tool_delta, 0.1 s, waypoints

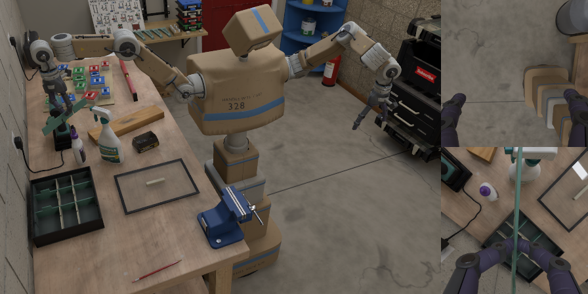R -556 756 1116, 7 100 1, 90 -5 -43, 0, tips 0 -6 145, 0 8 146. L 611 817 1175, 0 100 0, -91 0 -41, 126, tips 0 75 146, 0 -74 147. Base. Camera 1965, 1 63 78, 100 -2 0

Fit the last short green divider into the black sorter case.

R499501500500500499501t500520489i500470481 L502500501 B544496500
